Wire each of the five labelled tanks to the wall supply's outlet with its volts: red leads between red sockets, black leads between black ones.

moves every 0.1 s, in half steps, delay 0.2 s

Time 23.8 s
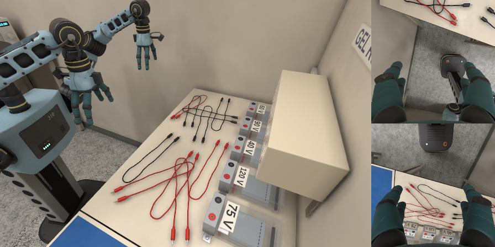C539 R428581373500600500516500599112t519434631i519566631m481566631r481434631e370555331 L454580472500600500484500401111t519566631i519434631m481434631r481566631e388562484

R497500498 L497498498
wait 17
R498498499t500501500i500499500m500499500r500501500 Lt500499500i500501500m500501500r500499500
R498496499t500512500i500488500m500488500r500512500 L498496499t500488500i500512500m500512500r500488500
R497494498 L498494499
R497494498t500511500i500489500m500489500r500511500 L497494498t500489500i500511500m500511500r500489500
Rt500510499i500490499m500490499r500510499 Lt500489500i500511500m500511500r500489500
Rt500511498i500490499m500490499r500510499 Lt500489498i500511500m500511500r500489500
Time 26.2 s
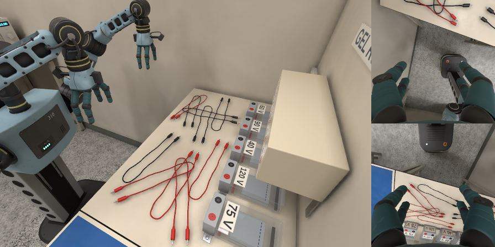C539 R428581373500600500516500599095t519445631i519556632m481556632r481444632e370555332 L455580472500600500484500401095t519555631i519444631m481444631r481556631e388562484

Rt500511494i500489496m500489496r500511496 Lt500489494i500511496m500511496r500489496
Rt500514485i500488488m500488488r500512488 L498498499t500487486i500511490m500511490r500489490
Rt500516483i500483482m500483482r500517482 Lt500484483i500514484m500514484r500486484
Rt500513486i500485484m500485484r500515484 Lt500487486i500515484m500515484r500485484
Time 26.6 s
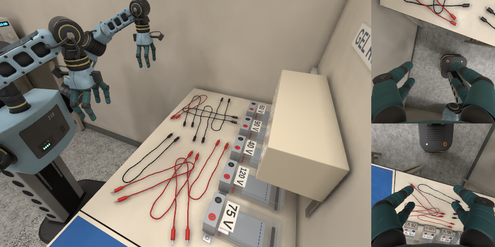C539 R428580373500600500516500599073t519456629i519546631m481546631r481454631e370555332 L454580472500600500484500401073t519544629i519454631m481454631r481546631e388562484

Rt500510491i500489488m500489488r500511488 Lt500490490i500512487m500512487r500488487
Rt500508495i500491492m500491492r500509492 Lt500492495i500509491m500509491r500491491
Rt500507497i500492495m500492495r500508495 L495498496t500493497i500508494m500508494r500492494
R495498496t500502499i500498498m500498498r500502498 Lt500497499i500507497m500507497r500493497
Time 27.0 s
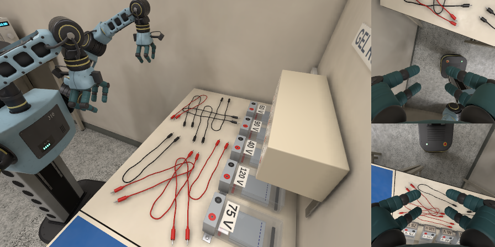C539 R428580373500600500516500599039t519473612i519529614m481529614r481471614e370555332 L455579472500600500484500401040t519527612i519470615m481470615r481530615e389562483

Rt500502499i500497499m500497499r500503499 Lt500497499i500503498m500502498r500498498
Rt500502499i500498499m500498499r500502499 Lt500499499m500501499r500499499
Rt500505497i500493496m500493496r500507496 L496498499t500497498i500503498m500504498r500496498
Rt500502500i500497499m500497499r500503499 Lt500499500i500501500m500501500r500499500
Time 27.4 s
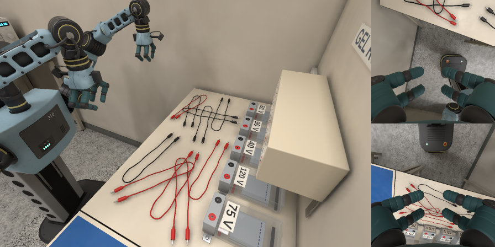C539 R428580373500600500516500599028t519478609i519523609m481523609r481477609e370555332 L454579472500600500484500401027t519521609i519478609m481478609r481522609e388562483

Rt500504498i500493497m500493497r500507497 Lt500498499i500504498m500504498r500496498
Rt500498502i500501502m500501502r500499502 Lt500501501i500501501m500500501r500500501
R497500498 Le498494496
hold
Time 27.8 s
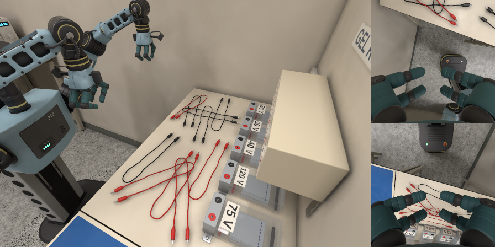C539 R428580373500600500516500599018t519483607i519517607m481517607r481483607e370555332 L454579472500600500484500401022t519519608i519480608m481480608r481520608e388562484

Re505496489 Le496490502
R497500498 L497500498
Re504488488 Le496488509
Re500484490 Le497486510
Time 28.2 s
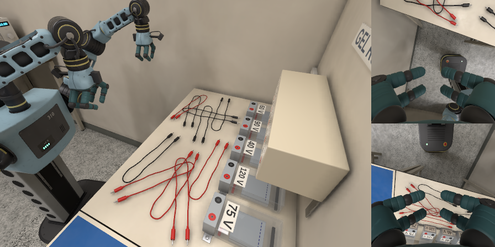C539 R428580373500600500516500599023t519480609i519519609m481519609r481481609e370554331 L454579472500600500484500401024t519520609i519480609m481480609r481520609e388561483

Re500478490 Le495482514
Re498476489 Le497482515
Re499476487 Le495480516
Re499472487 Le497480518
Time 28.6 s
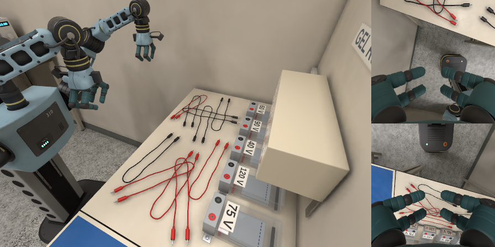C539 R428580373500600500516500599023t519480609i519520609m481520609r481480609e370552329 L454580472500600500484500401024t519520609i519480609m481479609r481521609e387558485

Re501472486 Le496478519
Re501468486 Le497476520
R498500499e501466486 Le497476520
Re502464487 Le497474520
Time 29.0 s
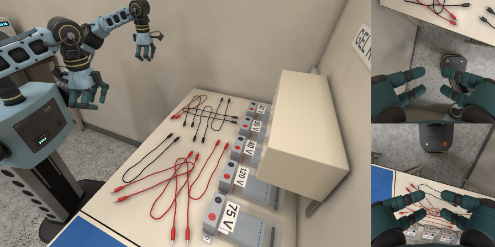C539 R428581373500600500516500599023t519480609i519520609m481520609r481480609e370547327 L454580472500600500484500401024t519520609i519480609m481479609r481521609e386555489

Re502462487 Le499474522
R497500498e502460487 Le499472522
Re503458485 Le499472522
Re505458486 Le499470522
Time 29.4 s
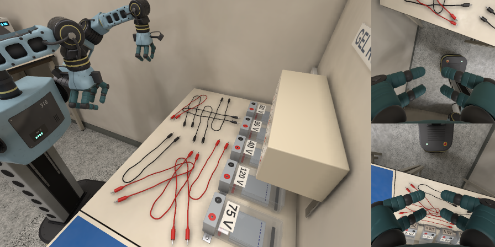C539 R428581373500600500516500599023t519480609i519520609m481520609r481480609e370541325 L454580472500600500484500401024t519520609i519480609m481479609r481521609e385550492

Re507456488 Le501470523
Re505454489 Le501470523
Re507454490 Le502470521
Re507456490 Le502470521
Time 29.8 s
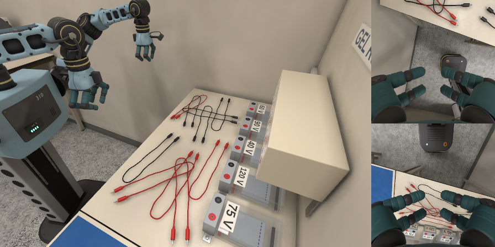C539 R428581373500600500516500599023t519480609i519520609m481520609r481480609e371533322 L454580472500600500484500401024t519520609i519480609m481479609r481521609e385545496

Re509456492 Le503472520
Re510456493 Le504472518
Re510456493 Le504472518
Re512456494 Le504472518
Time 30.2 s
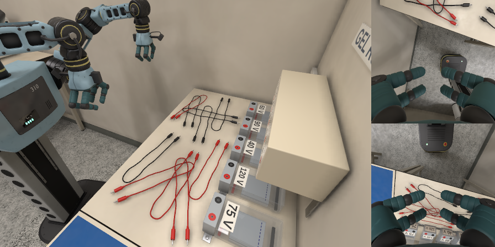C539 R428581373500600500516500599023t519480609i519520609m481520609r481480609e371525321 L454580472500600500484500401024t519520609i519480609m481479609r481521609e385540500

Re511456495 Le505472516
Re512458497 L497500498e505472516
Re512458497 Le505472514
Re514458498 Le505472514
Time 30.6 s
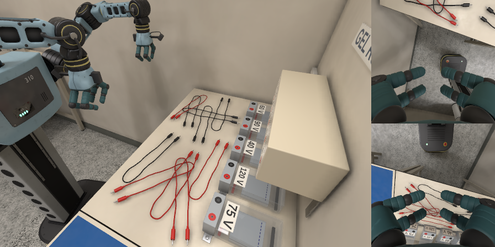C539 R428581373500600500516500599023t519480609i519520609m481520609r481480609e373518319 L454580472500600500484500401024t519520609i519480609m481479609r481521609e385535503

Re513458499 Le506472512
Re514458501 Le506472512
Re516458502 Le507470510
Re516458502 Le507470510
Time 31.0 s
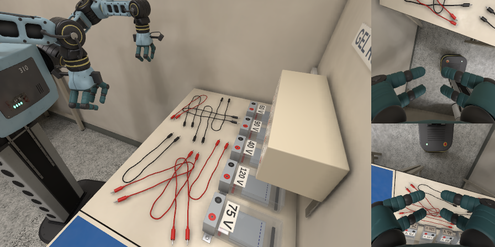C539 R428581373500600500516500599023t519480609i519520609m481520609r481480609e375510319 L454580472500600500484500401024t519520609i519480609m481479609r481521609e386530506

Re518458503 Le506468509
Re516458505 Le507468508
Re518460506 Le507468508
Re518460506 Le507468508
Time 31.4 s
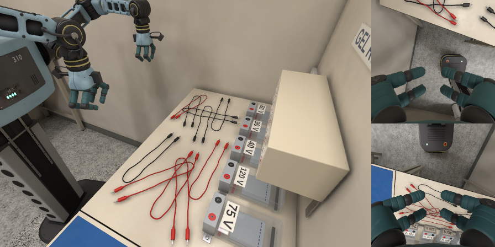C539 R428581373500600500516500599023t519480609i519520609m481520609r481480609e377503319 L454580472500600500484500401024t519520609i519480609m481479609r481521609e387525508

Re520462507 L497496498e508468506
Re520462507 Le506466505
Re520462507 Le508466503
Re520462510 Le508464503
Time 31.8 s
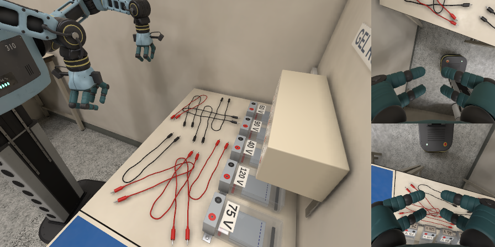C539 R428581373500600500516500599023t519480609i519520609m481520609r481480609e380496320 L454580472500600500484500401024t519520609i519480609m481479609r481521609e387520509

Re520462510 Le509464502
Re522464511 Le509462502
Re522464511 Le510460500
Re519468511 Le508462499
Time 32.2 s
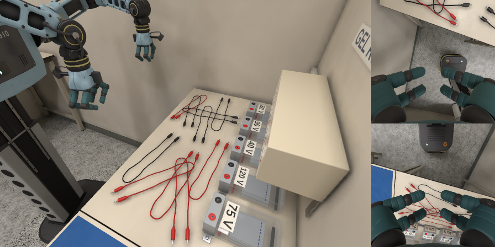C539 R428581373500600500516500599023t519480609i519520609m481520609r481480609e383489322 L454580472500600500484500401024t519520609i519480609m481479609r481521609e389514510

Re517472510 Le508468499
Re516476509 Le508472499
Re516478509 Le508474499
Re513480509 Le507476498
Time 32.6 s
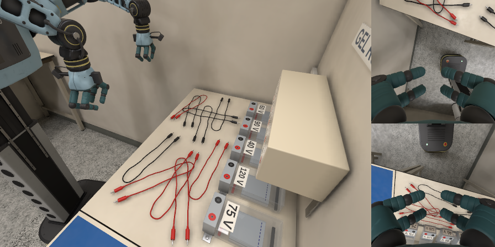C539 R428581373500600500516500599023t519480609i519520609m481520609r481480609e387483324 L454580472500600500484500401024t519520609i519480609m481479609r481521609e390508510

Re512484507 L496496499e507478498
R498496499e511486505 Le507480498
Re511488505 Le507482498
Re508488506 Le508484496
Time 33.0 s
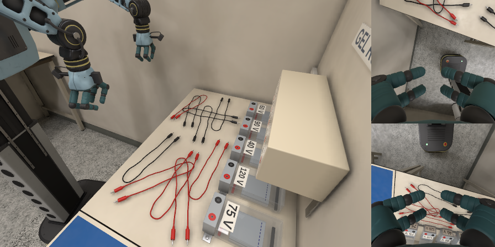C539 R428581373500600500516500599023t519480609i519520609m481520609r481480609e389479325 L454580472500600500484500401024t519520609i519480609m481479609r481521609e391504510

hold
Re506492505 Le507488498
hold
hold
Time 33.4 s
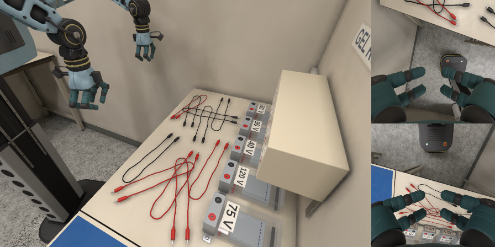C539 R428581373500600500516500599023t519480609i519520609m481520609r481480609e390477326 L454580472500600500484500401024t519520609i519480609m481479609r481521609e392501510

hold
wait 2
R496498499
R491500506502498501500
R481506519506494505500e513516489
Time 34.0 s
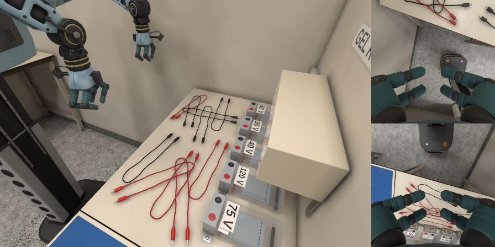C539 R428581373500600500516500599023t519480609i519520609m481520609r481480609e391476327 L454580472500600500484500401024t519520609i519480609m481479609r481521609e392500510

R470510535510488510500e521532481
R458512551517484515500e529550471
R448512564521480518500e530568462
R442506572527478520500e530586455
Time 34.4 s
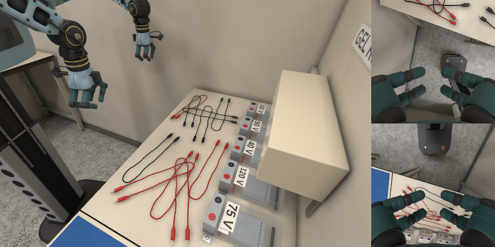C539 R425582377496600503512497599023t519480609i519520609m481520609r481480609e392478325 L454580472500600500484500401024t519520609i519480609m481479609r481521609e392500510

R443498575532478521500e529604447
R450488572536480519500e523616442
R463480560540484517500e513632438
R479476542541490512500e498646432
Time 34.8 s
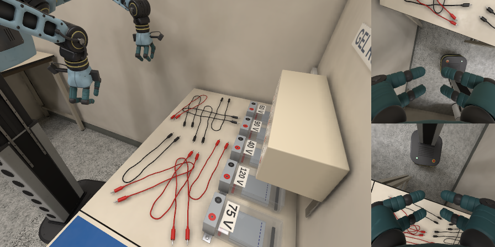C539 R415583390483597517500483598023t519480609i519520609m481520609r481480609e397491319 L454580472500600500484500401024t519520609i519480609m481479609r481521609e392500510

R499476514540500510500e480652429 Le505498496
R519482484537508507500e460652429
R535498449531518505500e441650432
R544518413519526504500e421644435
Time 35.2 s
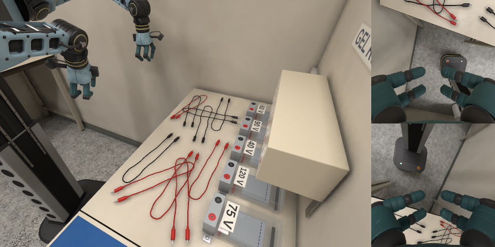C539 R412578397475589537497461592023t519480609i519520609m481520609r481480609e398514308 L454580472500600500484500401024t519520609i519480609m481479609r481521609e392500510

R544540379509534504500e403632439
R538560347498540506500e389612441
R523578321488542509500e382592448
R500588301478544513500e378572453
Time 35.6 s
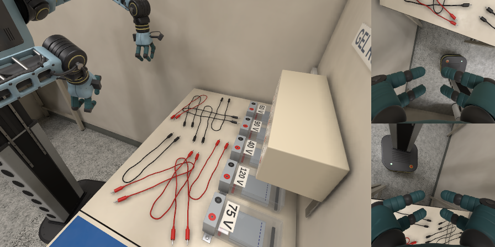C539 R420581383479583551512450586023t519480609i519520609m481520609r481480609e386539296 L454580472500600500484500401024t519520609i519480609m481479609r481521609e392500510

R477590292469540515500e380552457
R455584294463538517500e387532462
R441572303461532519500e398516467 L498498499
R432558319460528520500e410504474
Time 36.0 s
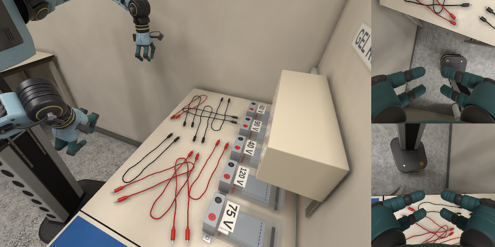C539 R421596349485588545537462585023t519480609i519520609m481520609r481480609e365552287 L454580472500600500484500401024t519520609i519480609m481479609r481521609e392500510

R429542336463522520500e424496479
R433528361465518517500e439492482
R442518390472514514500e453490486
R454510421479510512500e469492492
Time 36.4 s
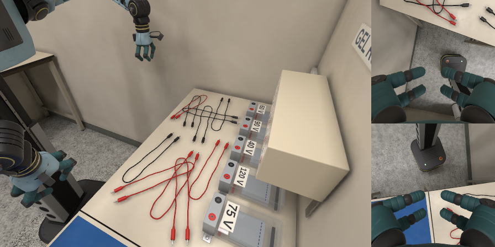C539 R412605321482593531553483583023t519480609i519520609m481520609r481480609e348554281 L454579472500600500484500401024t519520609i519480609m481479609r481521609e392500510

R469504450486506509500
hold
hold
hold
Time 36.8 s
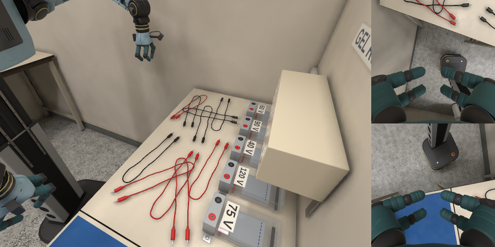C539 R403608304477595519560499580023t519480609i519520609m481520609r481480609e341552279 L454579472500600500484500401024t519520609i519480609m481479609r481521609e392499510

hold
hold
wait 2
R499500502 L497498500
hold
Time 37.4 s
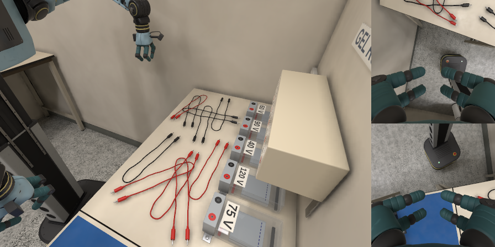C539 R403608304476595518560500580023t519480609i519520609m481520609r481480609e341552279 L454579472500600500484500401024t519520609i519480609m481479609r481521609e392499510

hold
R497498500
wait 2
L497500498
L498506489497502498500
L501514476492504497500
L502524460487506498500
L503532442482506497500
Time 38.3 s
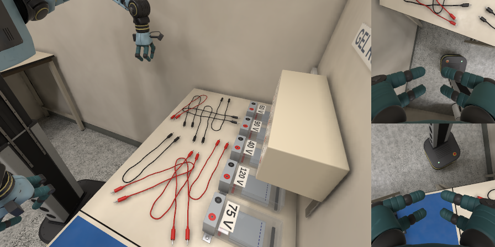C539 R403608304476595518560500580023t519480609i519520609m481520609r481480609e341552279 L454579471500600500484500401024t519520609i519480609m481479609r481521609e392499510

L501540424476508495500e524520488
L497548406470508493500e527530487
L492554390465510494500e532540484
L486558373458508494500e535544479
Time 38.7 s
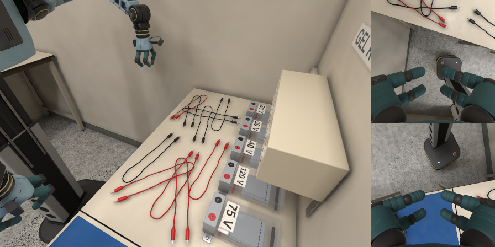C539 R403608304476595518560500580023t519480609i519520609m481520609r481480609e341552279 L455585462502600491480491402024t519520609i519480609m481479609r481521609e396501508

L480560359449506495500e533550479
L470560344444502496500e535562476
L462554336438496497500e531574478
L455546331435490497500e523588475
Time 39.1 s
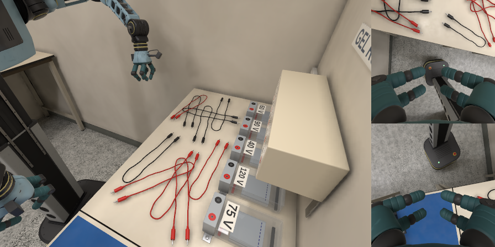C539 R403608304476595518560500580023t519480609i519520609m481520609r481480609e341552279 L454595441504595469475471408024t519520609i519480609m481479609r481521609e401508504

Re502506501 L449538333431482499500e515596476
L448526341427472501500e507602478
L449520353426462506500e495614476
L457510372430452508500
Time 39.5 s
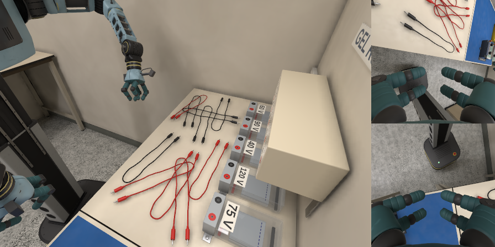C539 R403607304476595518560500580023t519480609i519520609m481520609r481480609e341551279 L448603412506578438478441423024t519520609i519480609m481480609r481521609e406521500

L465508395432440512500
L476508425438430517500e447630481
L483506455442416525500e430628484
L495492484440400541500e417620484
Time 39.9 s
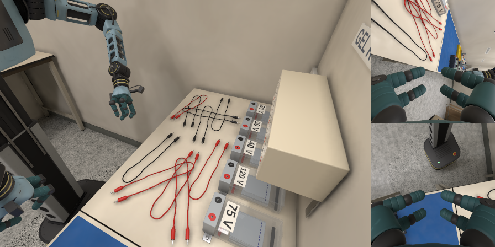C539 R403608304476595518560500580023t519480609i519520609m481520609r481480609e341552279 L441605388523548415497414450024t519520609i519480609m481480609r481521609e406539495

L505476514430382565500e407610481
L512470551418364588500e397600481
L501488593415356602500e387588482
L476520627424352608500e379574483
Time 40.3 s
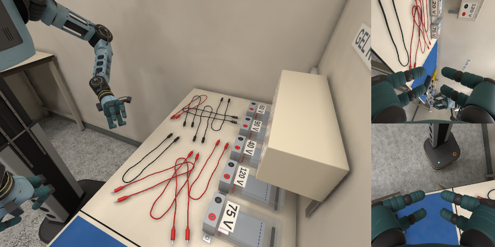C539 R403608304476595518560500580023t519480609i519520609m481520609r481480609e341552279 L441604382560528425534406492024t519520609i519480609m481480609r481521609e393559493

L443548649438356608500e375560485
L405564656452362606500e375546485
L374566655461368603500e376534486
L365552637462372599500e386524483
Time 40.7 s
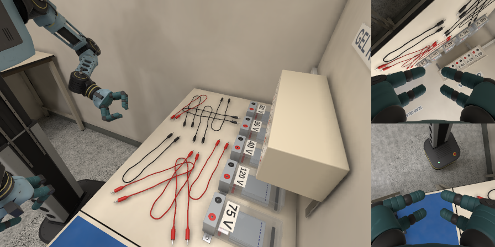C539 R403608304476595518560500580023t519480609i519520609m481520609r481480609e341552279 L439605401582550472553452570024t519520609i519480609m481480609r481521609e374572490

L389530600454374586500e412518475
L434508556447380565500e445516470
L476492522444392546500e475516467
L502482501449406532500e491514471
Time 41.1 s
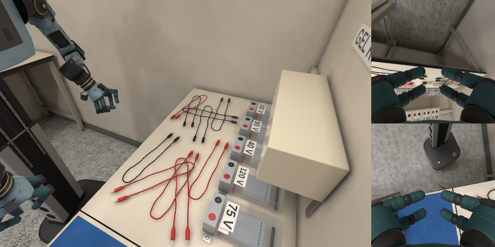C539 R403608304476595518560500580023t519480609i519520609m481520609r481480609e341552279 L418616425548588505501494600024t519520609i519480609m481480609r481521609e354576489

L511478495455422524500e498512476
L510480493461436519500e500510480
L508484496469452515500e499508487
L504486498480466510500e500504490
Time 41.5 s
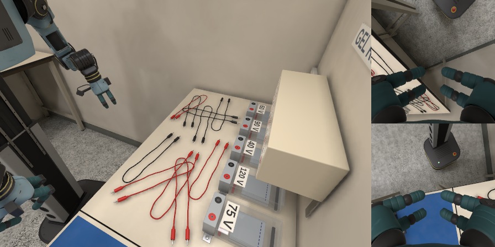C539 R403608304476595518560500580023t519480609i519520609m481520609r481480609e341552279 L416614427525597496445517581024t519520609i519480609m481480609r481521609e351578484

L503490500488480506500e500502493
Le501500496
L500498500497496500500
L499500502
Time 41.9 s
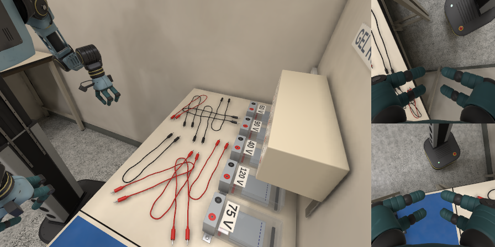C539 R403608304476595518560500580023t519480609i519520609m481520609r481480609e341552279 L417611426520597487426523563024t519520609i519480609m481480609r481521609e351579482

hold
hold
hold
hold
L498500503
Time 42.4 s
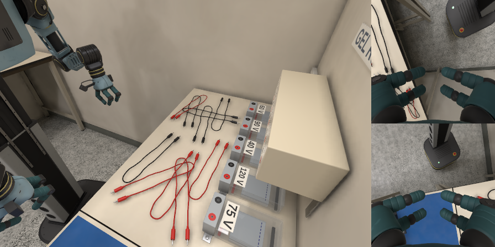C539 R403608304476595518560500580023t519480609i519520609m481520609r481480609e341552279 L417611426520597487424524561024t519520609i519480609m481480609r481521609e351579481

L499500504
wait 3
B501501500
B507504502
B518511505
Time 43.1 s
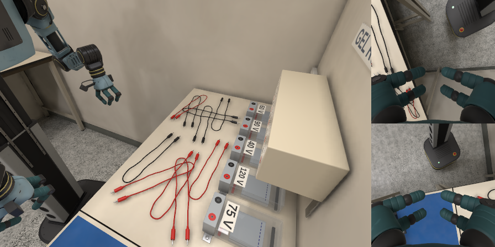C539 R403608304476595518560500580023t519480609i519520609m481520609r481480609e341552279 L417611426520597487424524561024t519520609i519480609m481480609r481521609e351579482

B531519509
B541526511
B549531513
B553534514
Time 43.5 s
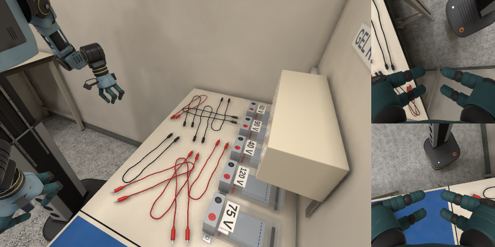C539 R409607307476596518559499581023t519480609i519520609m481520609r481480609e350552282 L422611429521597487424524560024t519520609i519480609m481480609r481521609e357579485

B553534515
B550532514
B545528513
B536523510
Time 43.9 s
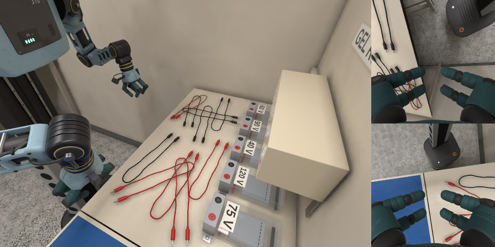C539 R438608322475595517555500583023t519480609i519520609m481520609r481480609e377552293 L446612444520597488421524557024t519520609i519480609m481480609r481521609e376579496

B525516507
B513508504
hold
hold
